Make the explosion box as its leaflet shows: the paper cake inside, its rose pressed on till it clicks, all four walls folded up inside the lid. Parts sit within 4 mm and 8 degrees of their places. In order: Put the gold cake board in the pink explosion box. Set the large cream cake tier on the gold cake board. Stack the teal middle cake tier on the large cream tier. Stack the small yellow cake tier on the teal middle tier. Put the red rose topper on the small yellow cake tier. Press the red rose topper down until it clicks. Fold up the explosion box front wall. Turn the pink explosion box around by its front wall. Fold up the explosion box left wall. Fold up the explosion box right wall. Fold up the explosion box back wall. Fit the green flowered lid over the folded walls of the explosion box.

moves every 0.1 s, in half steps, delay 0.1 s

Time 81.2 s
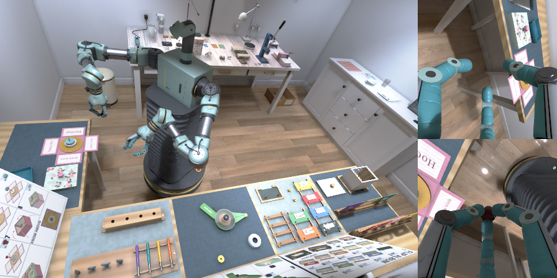C546 R388719477500600500593500538014t500486647i513508646m486508647e359663541 L442722421440563451451423460050t500533647i529483647m472483647e525692402

L626514380499448501500
L636510382499448501500
Ri490494495m512494493 L644504388497446503500
L651500396499446501500
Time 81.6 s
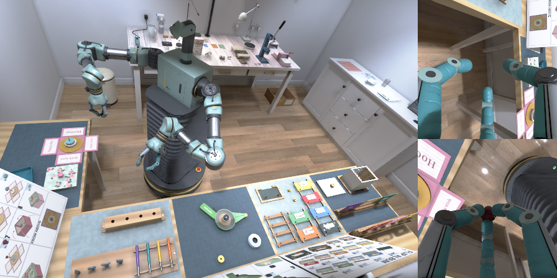C546 R388719477500600500593500538014t500486647i513508646m486508647e359663541 L462724401456563436465422448050t500533647i529483647m472483647e544691401

L655496406497446500500
L656490413497448500500
L657486426497448500500
L655484433497448500500
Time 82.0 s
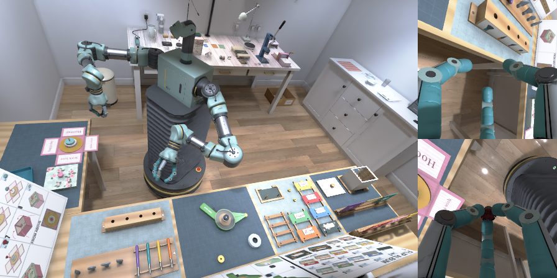C546 R388719477500600500593500538014t500486647i514508646m486508646e359663541 L489724384478562424483421441050t500533647i529483647m472483647e568685405

L645486425497446500500
L633490412497446500500
L623498397497446500500
L616502384497448500500
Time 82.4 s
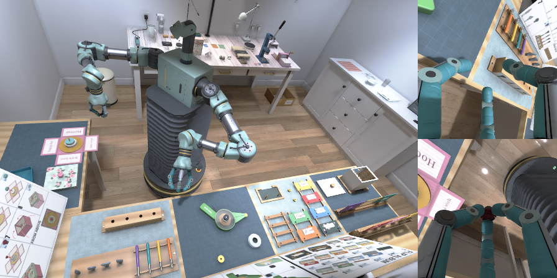C546 R388719477500600500593500538014t500486647i514508646m486508646e359663541 L509723373497561421499421439050t500533647i529483647m472483647e578681409

L611506375499448499500
L608508372499448499500
L606508369497448500500
L603510369497448500500e477502486
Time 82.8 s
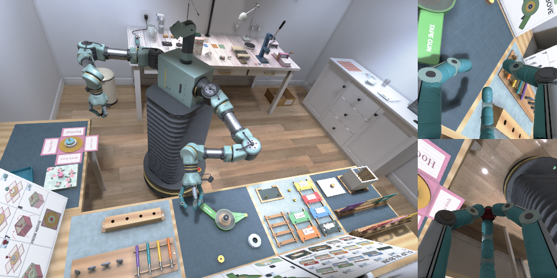C546 R388719477500600500593500538014t500486647i514508646m486508646e359663541 L529724351523560423517420442050t500533647i529483647m472483647e583678412

L599516368496448498500e461508478
L594520369497448497500
L584524378497452497500
L573526393499458499500
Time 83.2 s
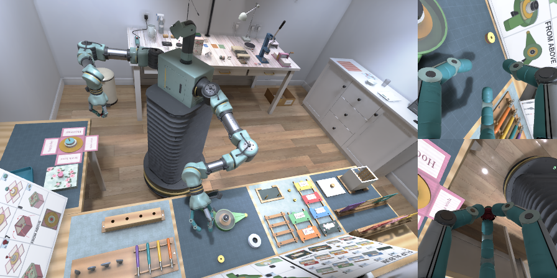C546 R388719477500600500593500538014t500486647i514508646m486508646e359663541 L542727332541559431530419449050t500533647i529483647m472483647e579679409

L556524419497468500500
L540518443497476500500
L523512469
hold
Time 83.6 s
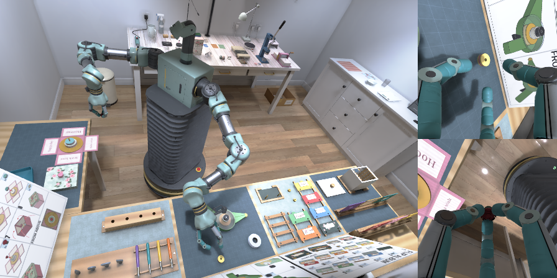C546 R388719476500600500593500538014t500486647i514508646m486508646e359663541 L552732319554558439539419456050t500533647i529483647m472483647e568682405

hold
hold
hold
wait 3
L496496504
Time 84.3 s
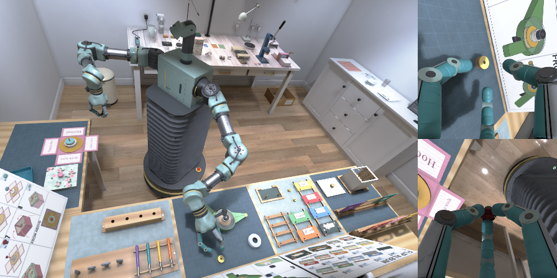C546 R388719476500600500593500538014t500486647i514508646m486508646e359663541 L552732318554558439539419457050t500533647i529483647m472483647e568683405

hold
hold
hold
hold
L504498499
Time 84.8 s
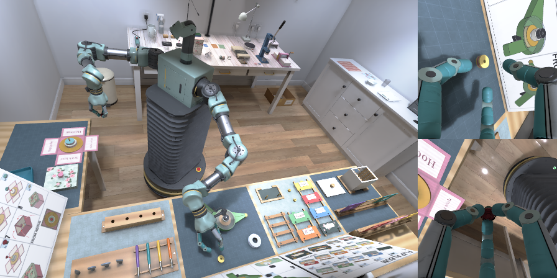C546 R388719476500600500593500538014t500486647i514508646m486508646e359663541 L552732318554558439539419457050t500533647i529483647m472483647e567683405

L510504491
L520512477
L529520466t500497500i498501500m502501500
L532524461t500496499i496503499m505503499
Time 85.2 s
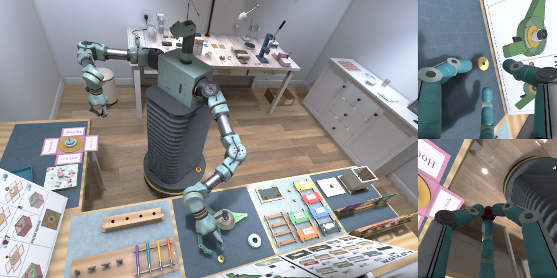C546 R388719477500600500593500538014t500486647i514508646m486508646e359663541 L554734315554558440539419457049t500533647i528483647m472484647e566683404

L530526462t500498500i498501500m501501500
L527524467
L524522476
L518516484
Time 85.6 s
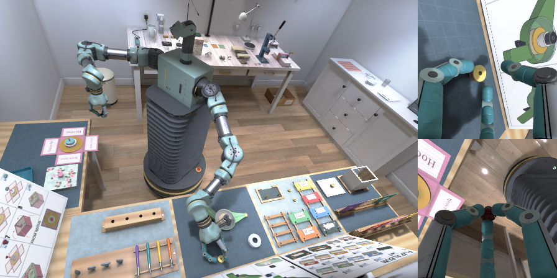C546 R388719476500600500593500538014t500486647i514508646m486508646e359663541 L558738310554558440539419457045t500531647i527485646m474485647e563685404

Ri489495494m511494494 L513510491
hold
L501500499
hold
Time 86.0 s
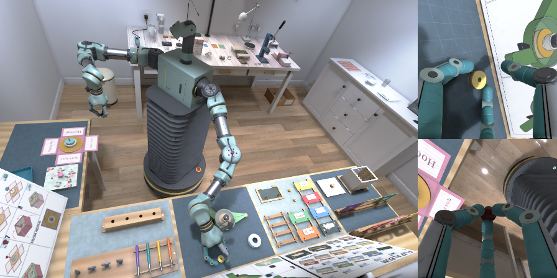C546 R388719476500600500593500538014t500487647i514508646m486508646e359663541 L560740307554558439539419457045t500531647i527484646m473485647e561686403

hold
L498496504
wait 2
R489498512500504500500 Lt500496500i497502500m504502500
R476498524500510500500 Lt500495500i496502500
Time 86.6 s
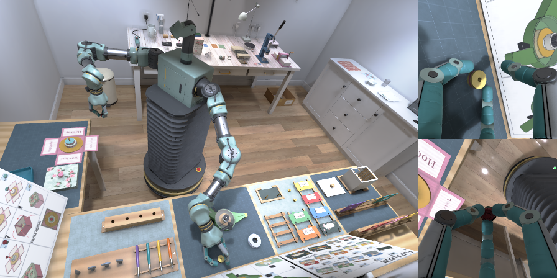C546 R388719476500600500593500538014t500487647i514508646m486508646e359663541 L560741307554558439539419457045t500531647i527485646m473485647e561686403

R452498549500518500500 L498498504t500495500i496502500m505503500
R433500569500526500500 Lt500495500i496502500m504503500
R418500582500532500500 L498498507t500496500i496502500m504503500
R415500585500534500500 L498498507t500499500i499501500m502501500
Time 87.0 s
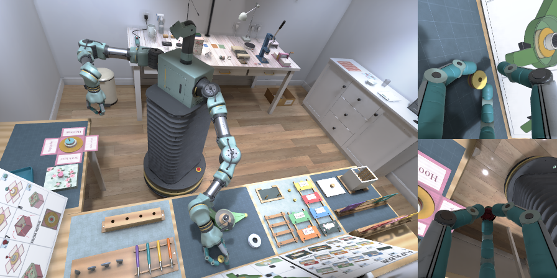C546 R382719482500600500595500530014t500487647i514508646m486508646e358663548 L560741307554558439539419457034t500525647i522487646m478488647e561686403

R428498573500528500500 L500498506500502500500t500496499i495503498m506503498
R445498555500522500500 L500498503500504500500t500493497i491505496m510505496
R469498534 L500494503t500492497i489506496m511506495
R484498518 L500486503500506500500i490505496
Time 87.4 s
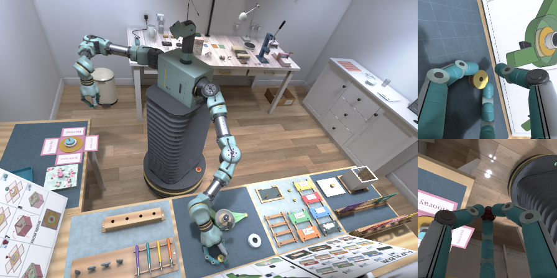C546 R371719493500600500599500515014t500487647i514508646m486508646e358663563 L560741308554558439539419457026t500519645i520490646m481491646e561687403

L495472507500506500500t500505502i499498501m500497501
L485456513500506500500i499497501m500495501
L465444527500510500500i498496501m501495501
L440436541500516500500t500502501m502497500
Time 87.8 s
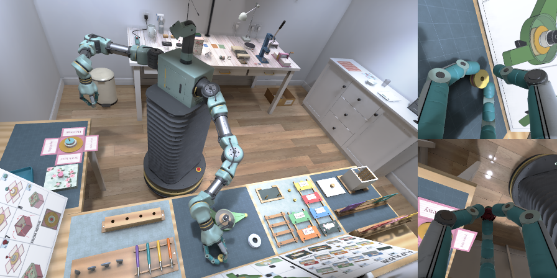C546 R369719495500600500599500512014t500487647i514508646m486508646e359663565 L559738308552558438537419455027t500520646i520490647m480490647e564685404

L411436559500522500500i497499500
L387442575500530500500m503499500e527476506
L371452587500534500500i496501499
L362462592500538500500m503501499
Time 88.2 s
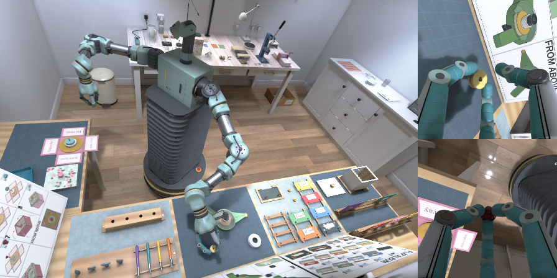C546 R369719495500600500599500512014t500487647i514508646m486508646e359663565 L545728317543558431531419451030t500522647i520487648m480487648e570680405

L358470596500540500500m504501499
L356474598500542500500i496502498m504502498
L356478598500542500500
L355480596500542500500m505502498
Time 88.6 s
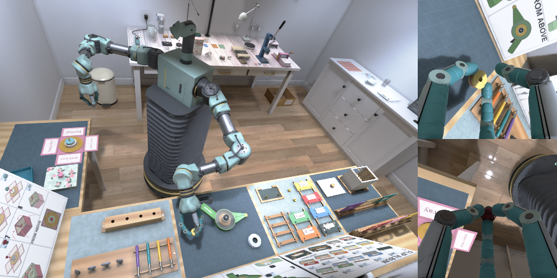C546 R369719495500600500599500512014t500487647i514508646m486508646e359663565 L522724332528558424520419445029t500522647i520488647m480488647e569681405

L355482596500542500500i496501499
L355484596500542500500e443510482
L355484596500542500500i495501499
L357484595500542500500m506502498
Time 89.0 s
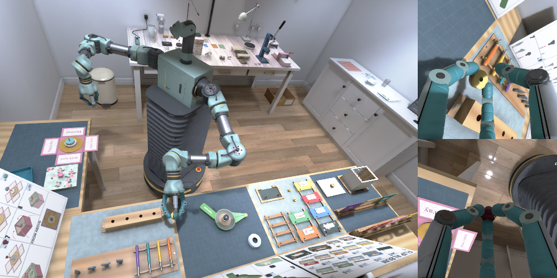C546 R368719495500600500599500512014t500487647i514508646m486508646e359663565 L502722344512558420509419443029t500522647i520489647m480489647e564682403

L355486596500542500500i495501498
L355488596500542500500
L355488596500542500500i494501498
L357488595501542501500
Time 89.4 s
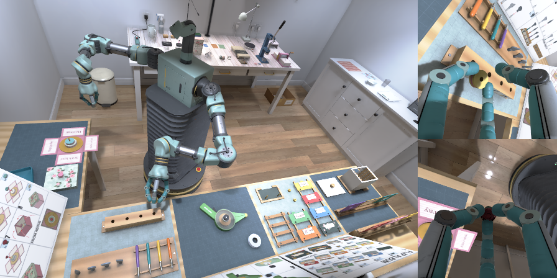C546 R368719495500600500599500512014t500487647i514508646m486508646e359663565 L476720361492558419494419442028t500522647i520489647m480489647e549685400

L357488595501542501500m507501497
L357488595501542501500
L357488595500542500500i494501498
L355490593499544501500
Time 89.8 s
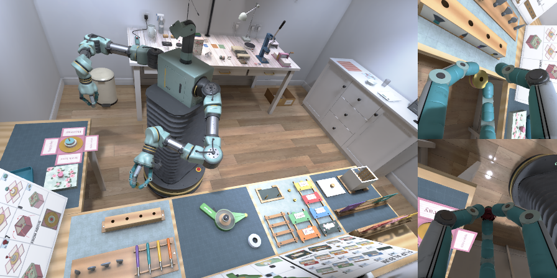C546 R368719495500600500599500512014t500487647i514508646m486508646e359663565 L456719374476558422483419444028t500522647i520489647m481490646e537687400

L355490593499544501500e390500510
L357492595500544500500i493501497
L357490595500542500500m507500498
L358492593500542500500
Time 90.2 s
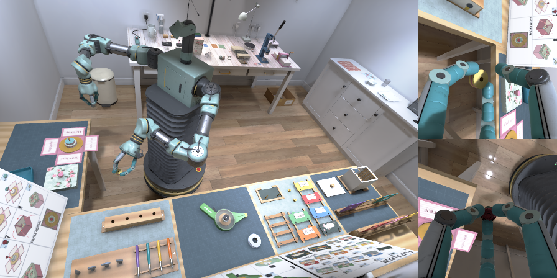C546 R368720496500600500599500512014t500487647i514508646m486508646e359663565 L432717389459558430470419450028t500522647i520489647m481490646e520688401

L357492592501542501500i493501498
L357492592501542501500
L357492592500544503500i492501498m508500498
L358494593499544501500
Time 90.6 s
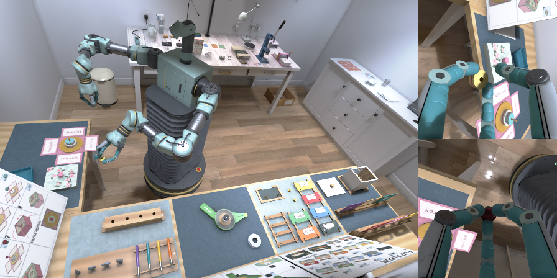C546 R368720496500600500599500512014t500487647i514508646m486508646e359663565 L406717405443559442459419458028t500522647i520489647m481489646e500687406

L357496592499544501500
L357496592500542500500
L357498592501542501500
L358502591501542501500
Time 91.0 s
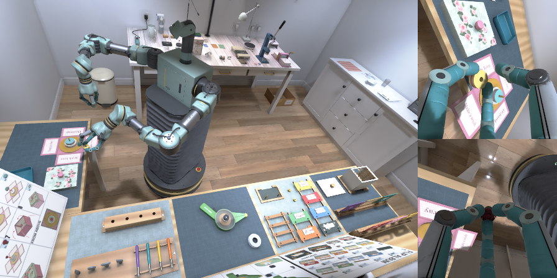C546 R368720496500600500599500512014t500487647i514508646m486508646e359663565 L386717418433558455451419468028t500522647i519489647m481489647e488685412

L370506583500540503500
L386508574500536503500i491501497m509501497
L414510557500528503500
L439510539501520501500
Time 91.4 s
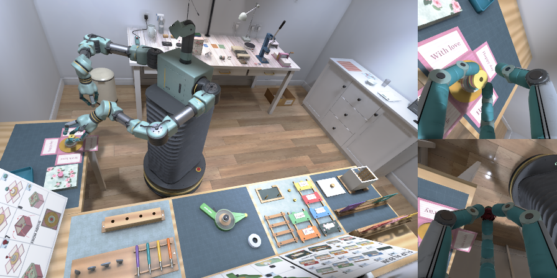C546 R368720496500600500599500512014t500487647i514508646m486508646e359663565 L362718433424558472445419480028t500522647i519489647m481489647e472683424

L466506522i491502497m509502497
hold
L497498506500502500500m510502497
hold
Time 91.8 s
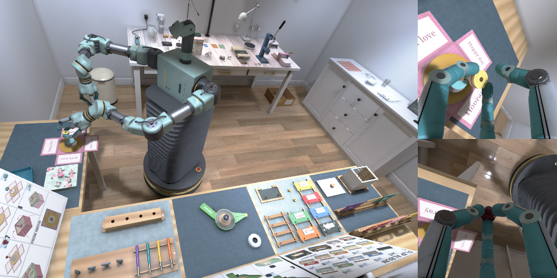C546 R368720496500600500599500512014t500487647i514508646m486508646e359663565 L356719437422558477444419483028t500522647i519489647m481489647e469683427

hold
hold
Li490501497
hold
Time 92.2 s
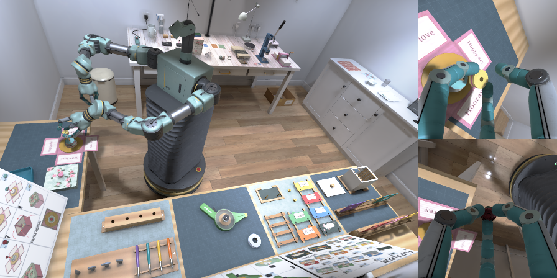C546 R368719496500600500599500512014t500487647i514508646m486508646e359663565 L356719437422558477444419484028t500522647i519489647m481489647e468682427

L504498499
L507498499
L509498498i490502496
hold
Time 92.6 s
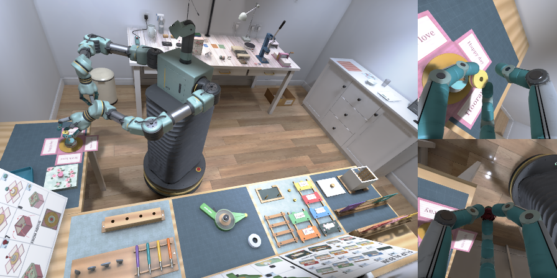C546 R368720496500600500599500512014t500487647i514508646m486508646e359663565 L356720437422558477444419484028t500522647i519489647m481489647e469683427

Lm510501496
hold
Li490501496
Lm511501496
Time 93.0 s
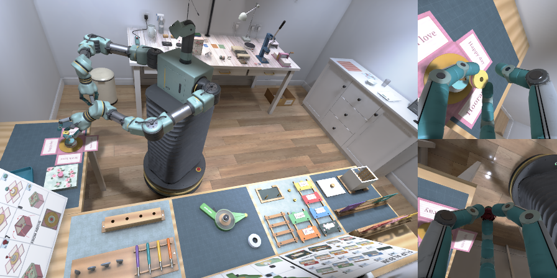C546 R368720496500600500599500512014t500487647i514508646m486508646e359663565 L356720437422558477444419484027t500522647i519489647m481489647e469683427

L501500501
L503508503
L503520503i489501497
L504534504
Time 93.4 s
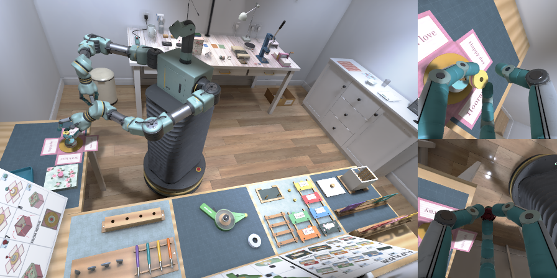C546 R368720496500600500599500512014t500487647i514508646m486508646e359663565 L356720437422558477444419484028t500522647i519489646m481489647e469683427

L503542503
L503540503
L503534503
L501528501i489502496
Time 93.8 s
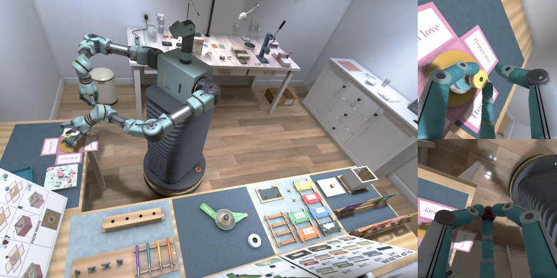C546 R368720496500600500599500512014t500487647i514508646m486508646e359663565 L356727438422558477444419484028t500522647i519489647m481489647e469687428

L501526501
L501526499
L501520499t500506500i494499496m506498496
L500512500t500508500i497497497m503496497
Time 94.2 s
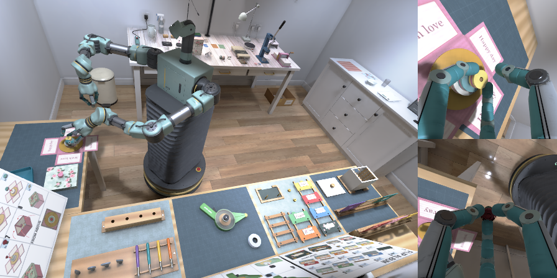C546 R368719496500600500599500512014t500487647i514508646m486508646e359663565 L356732438422558477444419484028t500522647i519489647m481489647e469690429

Li498496497m502495497
Li499497498m501496498
Li500498499m500497499
Li501498500m499498500
L503496500i502498500m498499501
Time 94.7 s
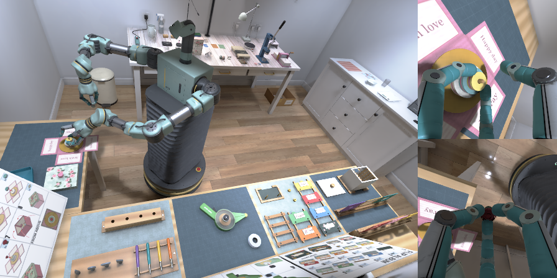C546 R368720496500600500599500512014t500487647i514508646m486508646e359663565 L355733438422558477444419484037t500529647i521485644m480485644e469690430

Li502499501m497499502
Li503499501m496499502
Li503499502m496499502
L503496500i503499501
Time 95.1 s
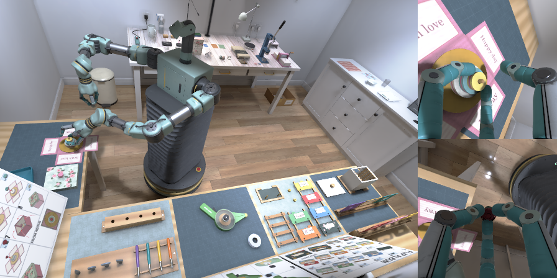C546 R368719496500600500599500512014t500487647i514508646m486508646e359663565 L356733437422558477444419484040t500530647i523484645m477485645e469690430

Rt500509496i490494495m510493495 Li502500501m497498501
Li501501501m498500501
Lm499501500
Lm500501500
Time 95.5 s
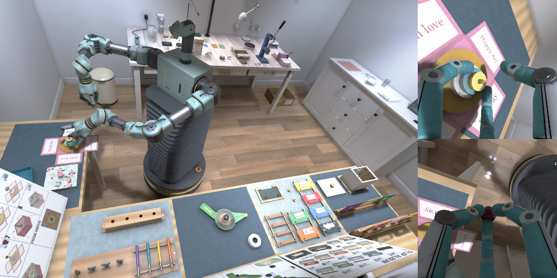C546 R368720496500600500599500512014t500487647i514508646m486508646e359663565 L355733437422558477444419484044t500530647i526484646m474484647e469690430

hold
L503496500
R502498496 L503494500
R499496484500494500500 L504486502
R496496466500488500500 L510474502
R492492440500476500500t500509495m511494494 L521458500500498500500
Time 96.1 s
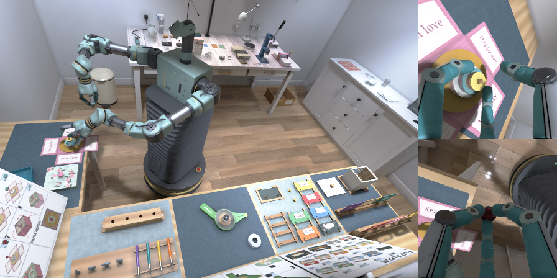C546 R368720494500600500599500513014t500487647i514508646m486508646e358663564 L355732438422558478444419484044t500530647i526485647m474485647e469690430

R487492412500466500500 L538446495500496500500t500495500i495503500m504503500
R482490384499456501500 L564438488501494499500
R477490364499448501500 L592442479502490496500t500495500i495503500m505503500
R476490354499444501500 L620454469502488496500t500495500i495503500m505502500
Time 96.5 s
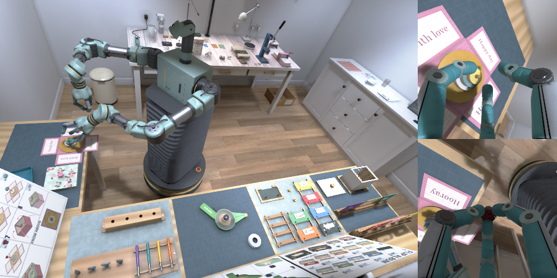C546 R365719481500600500595500531014t500487646i514508646m486508646e358664553 L361724436423559476444419482035t500525647i522487647m477487647e472687426

R475492350499442501500 L642466463500486494500t500495500i495503500m505502500
R476496349499442501500 L656480458502484493500t500495500i495503500m505503500
R476502354499444501500 L659488458502484493500t500495500i495503500m505503500
R480510367499448501500 L649494459502484493500t500495500i495503500m505503500e603504444
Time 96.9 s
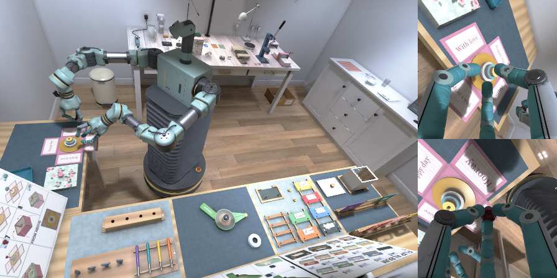C546 R360718457501600500581500558014t500487646i514508646m486508646e361666530 L383720430426561471443421477022t500519647i516490647m483490647e485685414

R481516390499454501500 L631496465503486494500t500495500i495503500m505503500
R488520419499464501500 L600498474503488494500t500495500i495504500m505503500
R491518446500476503500 L572498481t500495500i495504499m505503499
R496512471500486503500 L543498491t500495500i494503499m505503499
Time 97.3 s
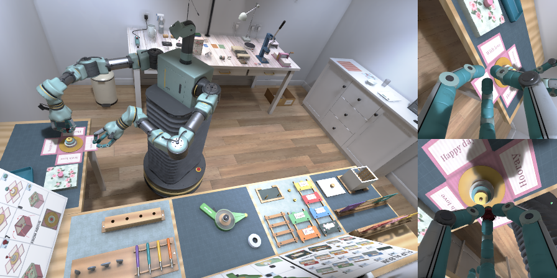C546 R357721440501600500565499576014t500487646i514508646m486508646e370669511 L402719424430563466443423472009t500513647i510494647m489493647e500685406

L521498497t500495500i495503500m505503500
Lt500495500i496502500
Lt500495500m504503500
Lt500496498i494503497m505503497
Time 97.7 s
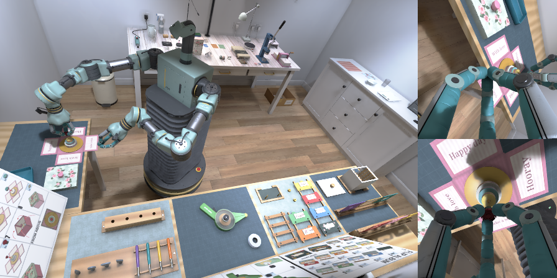C546 R357722437500600500562500579014t500487646i514508646m486508646e373670506 L406719424431564466443423471000t500507648i507496648m493496648e504684404

Lt500495497i492505496m506504496
R503500503 Lt500495497m506504496
R504508504
R506516503 Lm506503497
R506526503
